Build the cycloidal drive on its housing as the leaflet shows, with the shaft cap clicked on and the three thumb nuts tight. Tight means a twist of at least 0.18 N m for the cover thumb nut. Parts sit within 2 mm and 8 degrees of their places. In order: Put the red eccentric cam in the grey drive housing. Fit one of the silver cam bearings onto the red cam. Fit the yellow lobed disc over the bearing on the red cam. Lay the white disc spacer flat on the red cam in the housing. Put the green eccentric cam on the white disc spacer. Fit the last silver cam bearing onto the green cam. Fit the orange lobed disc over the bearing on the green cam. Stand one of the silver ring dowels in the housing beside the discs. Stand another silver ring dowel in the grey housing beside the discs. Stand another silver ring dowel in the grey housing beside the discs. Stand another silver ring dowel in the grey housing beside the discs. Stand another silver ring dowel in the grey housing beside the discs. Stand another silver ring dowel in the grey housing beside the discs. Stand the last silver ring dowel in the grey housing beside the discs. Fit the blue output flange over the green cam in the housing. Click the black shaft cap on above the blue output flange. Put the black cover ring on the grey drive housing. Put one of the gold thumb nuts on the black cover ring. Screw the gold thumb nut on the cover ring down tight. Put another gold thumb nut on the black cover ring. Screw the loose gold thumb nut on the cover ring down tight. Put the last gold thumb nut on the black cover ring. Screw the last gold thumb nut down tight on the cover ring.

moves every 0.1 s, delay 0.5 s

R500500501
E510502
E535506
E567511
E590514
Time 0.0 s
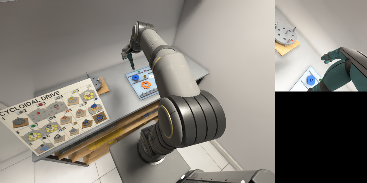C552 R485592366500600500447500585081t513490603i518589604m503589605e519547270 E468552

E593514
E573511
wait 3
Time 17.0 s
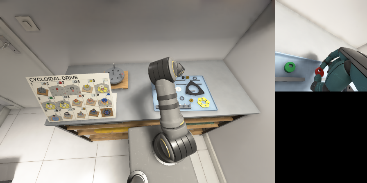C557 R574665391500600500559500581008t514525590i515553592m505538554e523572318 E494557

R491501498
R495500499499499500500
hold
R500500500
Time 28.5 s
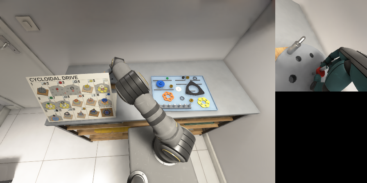C557 R457650390500600507450494587008t515525590i515552592m506538553e497569300 E494557

hold
hold
R501500500
Rt500502500i500498499
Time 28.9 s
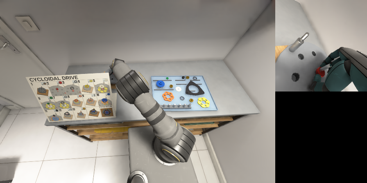C557 R457653390499600507450494587008t515525590i515552592m506538553e497570301 E494557

Rt500499500i500500501
Ri500501500
Rt500498500i500502500
Rt500497500i500502499
Rt500496500i500503499
Rt499495501i499504500
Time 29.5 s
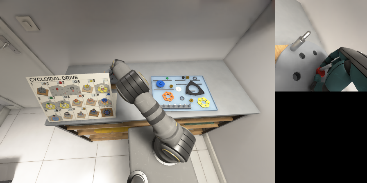C557 R457653390499600507450494587008t515525590i515552592m506538553e497570301 E494557

Rt499495500
hold
hold
R501495501
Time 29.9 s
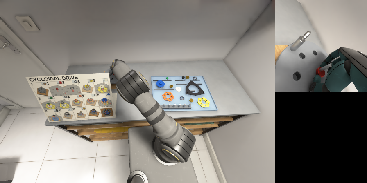C557 R457653390499600507450494587011t515523590i515554592m506538553e497570301 E494557

R501488501
R500474501t500500501i500501500m500500501e496494489
R500460500t500503501m500499504
R504448501m500500505
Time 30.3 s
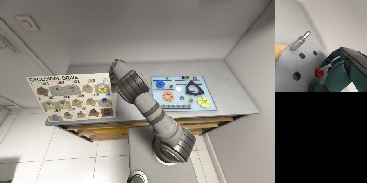C557 R457653390499600507450494587018t514518590i514558592m506538553e497570301 E494557

R511440502m500500505
R526444505m500500505
R543454509
R557470512500501499500m500499503
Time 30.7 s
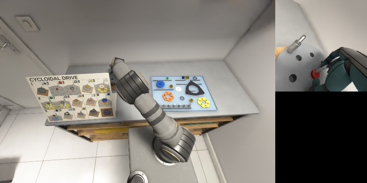C557 R457649390500600507450494587019t514517590i514559592m506538553e497570300 E494557

R567485514500503499500
R570497513499506500500
R572505511499511500500e520492504
R570510507499516500500e514494502
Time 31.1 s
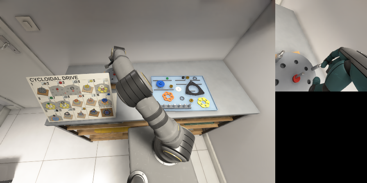C557 R461631391499600507450493587016t514520591i514559592m506537560e498564295 E494557

R567513504499520500500e508496499
R563515502499523500500e504498499
R560516500499524500500
R558516500499525500500
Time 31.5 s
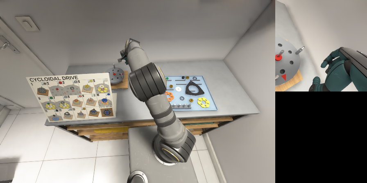C557 R482626395500600507454494588015t514520591i514559592m506536562e507558296 E494557

R557516500500525500500
R557516500500525500500
R557516499500525500500
R557516499499525500500e490512511
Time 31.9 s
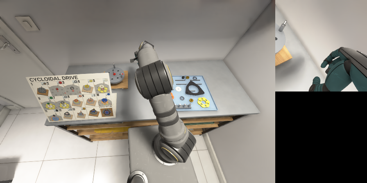C557 R503630396501600506474495596015t514520591i514559592m506536562e511556296 E494557

R557517499499525500500e489516514
R556516500499525500500
R556516500499525500500
R556516499500525500500
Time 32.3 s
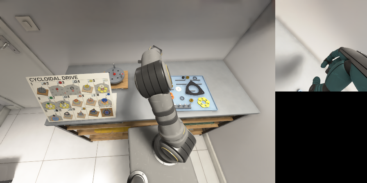C557 R522636396502600505501495600015t514520591i514559592m506536562e511557297 E494557

R557516499500525500500
R557516499500525500500
R557516499500525501500
R556516500500525501500
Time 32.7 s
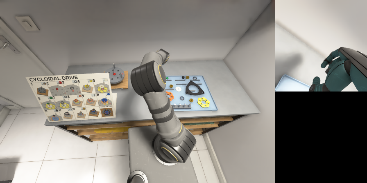C557 R540641396503600503529496596015t514520591i514559592m506536562e509561301 E494557

R556516499500525501500
R556516500500525500500e508537528
R556517499500525500500e512539528
R557517499500525500500e517540527
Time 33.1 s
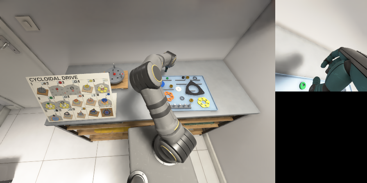C557 R558646395503600502555497584015t514520591i514559592m506536562e507568308 E494557

R557517499500525501500
R557516499500525501500
R556516499500525500500
R554516499501524500500
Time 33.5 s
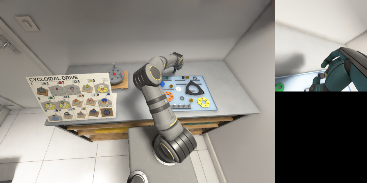C557 R576651395502600501576498565015t514520591i514559592m506536562e509578317 E494557

R551515499501522500500
R545513499501519500500
R538511499500516501500
R529508499500513501500
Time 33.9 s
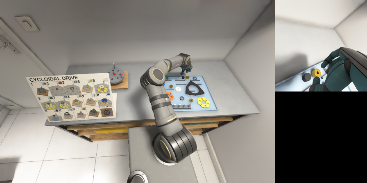C557 R594657395501600500591499541015t514520591i514559592m506536562e517591326 E494557

R521506499500510500500
R513504499
hold
hold
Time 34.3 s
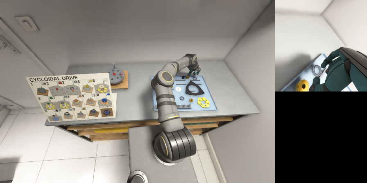C557 R610662394501600500598499518015t514520591i514559592m506536562e530601330 E494557

hold
hold
hold
hold
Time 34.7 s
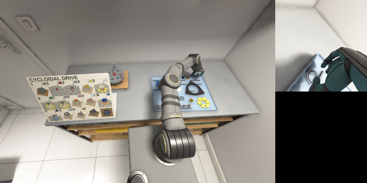C557 R617664394501600500600500507015t514520591i514559592m506536562e539606331 E494557

R500499501
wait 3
R499503499t499497500i499503500
R499507498500500501500t499496500i499504500
R499512498500499501500
R499514498
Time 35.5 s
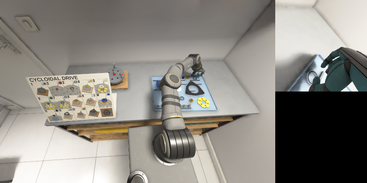C557 R617664394501600500600499507015t514520591i514559592m506536562e540606331 E494557

R500514499i500500499
R500513499
R500511500
R500509500
R500506500
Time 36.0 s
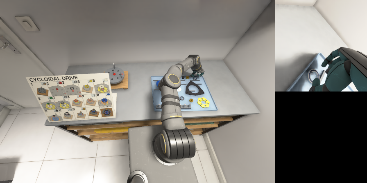C557 R617666394500600500600500507020t513517591i513563592m506536562e539607331 E494557

R500504500
hold
hold
Rt500503500i500498501
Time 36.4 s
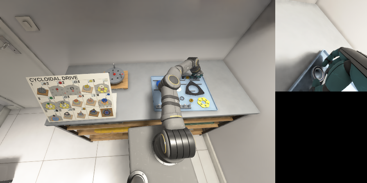C557 R617670393500600500600500508021t513516591i514563591m506536562e540609331 E494557

Rt501505500i501496501
Ri501495501
Rt500502500i500498500
Rt500500499
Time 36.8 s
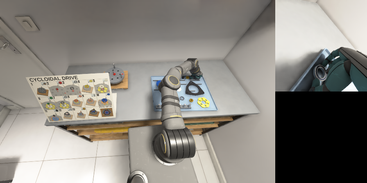C557 R617672394500600500600500508021t513516591i514562591m506536562e540609331 E494557

Rt500502499i500497499m500500498
Rm500500497
Rt500504499i500496499
R500500500m500500497
R500498500m500500497
R500496500
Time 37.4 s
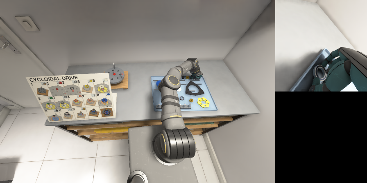C557 R617672394500600500600500508018t514519591i514560591m506536562e540609331 E494557

R500494500m500500497
R500491500t500501500i500498500m500501498e497498500
R500488500m500501500e497498500
R500486500m500500501
R500486500
R500488499
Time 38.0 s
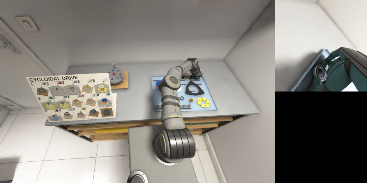C557 R617672393500600500600500508016t514519590i514560591m506536557e540609331 E494557

R500491499
hold
hold
hold
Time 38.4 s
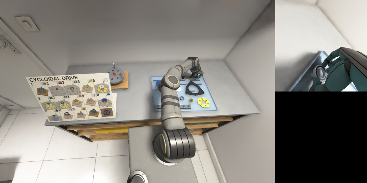C557 R617668393500600500600500508017t514519591i514560592m506537556e539608331 E494557

hold
R501500500500499500500
R501500500500497500500
R502500499500494500500
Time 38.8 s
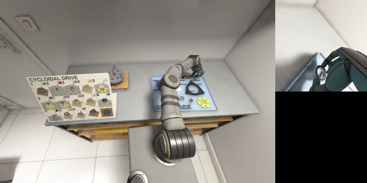C557 R617665393500600500600500508017t514519591i514560592m506537556e539607331 E494557

R502500498500491500500
R503501497500488500500
R503501497500486500500
R504501497500485500500
R504500496501484500500
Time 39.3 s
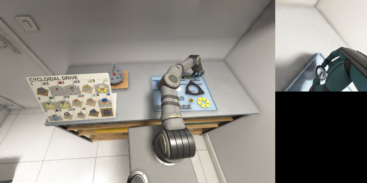C557 R617665393500600500600500510017t514519591i514560592m506537556e539606331 E494557

R505500496501484500500
R504500496500484500500
R504501497500484500500
R504500497500484500500
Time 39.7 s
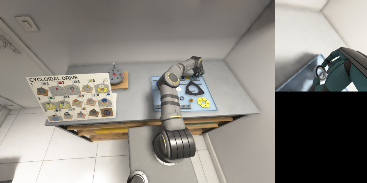C557 R618665393500600500597500523017t514519591i514560592m506537556e537604331 E494557

R504500496500484500500
R505500496500484500500
R504500497500484500500
R504501497500485500500
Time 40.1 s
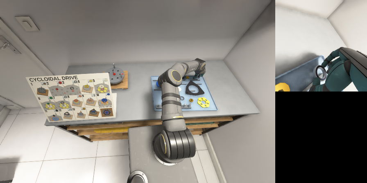C557 R619666391500600500592500540017t514519591i514560592m506537556e538598330 E494557

R504500497500487500500e515488494
R503500497500488500500e514490495
R503500498500490500500
R502500498500492500500
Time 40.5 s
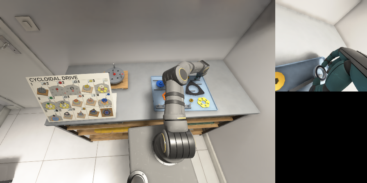C557 R620666390500600500583500556017t514519591i514560592m506537556e542592329 E494557

R502500499500494500500
hold
hold
R500500500500499500500
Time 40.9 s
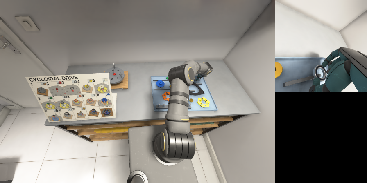C557 R621666390500600500574500568017t514519591i514560592m506537556e547587327 E494557

hold
hold
hold
R500502499
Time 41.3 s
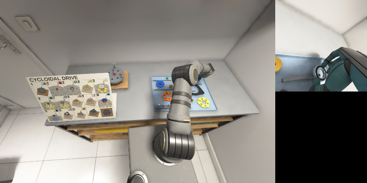C557 R622666389500600500569500572017t514519591i514560592m506537556e549586326 E494557

R499505499
R499507499t500502499i500497499m500500501
R499507500
R500505500500499500500
R500504500
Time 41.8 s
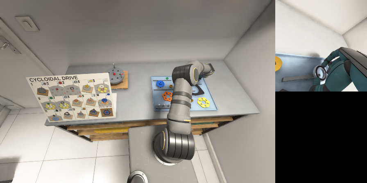C557 R622666389500600500569500573017t514519591i514560592m506537556e550585325 E494557

hold
hold
hold
hold
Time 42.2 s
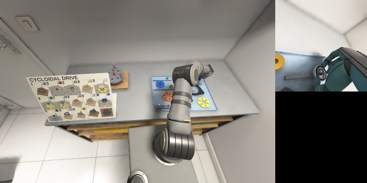C557 R622669389500600500569500573017t514519590i514560591m506537557e550586325 E494557

Rt500501500i500498500
Rt500500501i500499500
Rt500499500i500501500
Rt500498500i500502500
Rt500497500i500503500
Rt500497500i500503500
Rm500500502
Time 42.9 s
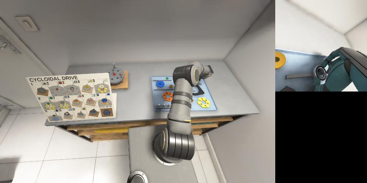C557 R622669389500600500568500573017t514519590i514560591m506537557e551586325 E494557

Rm500500503
R500500500m500500504
R501501500500501500500
R501502500m500500502
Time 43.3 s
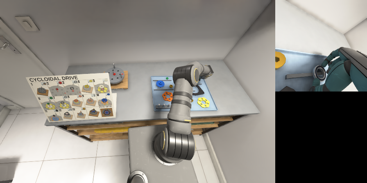C557 R622669389500600500568500573020t514517591i514562592m506537557e551586325 E494557

R501502500
R500502500
hold
hold
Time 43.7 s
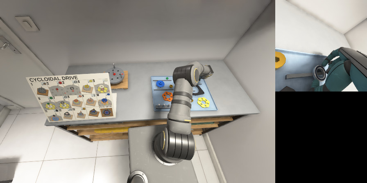C557 R622669389500600500568500573023t514515591i514564592m506537561e551586325 E494557

hold
Rt500503500i500497500
Rt500505500i500495500
Ri500495500
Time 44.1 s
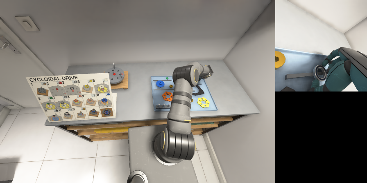C557 R622670389500600500569500573023t514515591i514564592m506537562e551587326 E494557

Rt501504500i501495500
Rt500499499i500499499
Rt500501499i501497498m500500499
Rt500503499i501496498m500500497
R500498500t500504499
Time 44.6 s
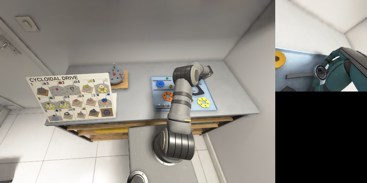C557 R622670389500600500569500573019t514518591i514561592m506537562e551587326 E494557

R500496500t500505499i500495499m500500497
R498491500500499501500m500500497
R493486500500498501500
R478484501500494500500m500500497
R462485501500489500500
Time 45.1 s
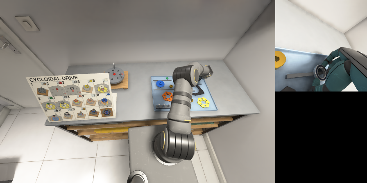C557 R622670389500600500569500573018t514518590i514559591m506537561e551587326 E494557

R445486501500484500500
R435486501500481500500t501504499m500500498e479463482
R430485501500480500500
R428485501499479500500
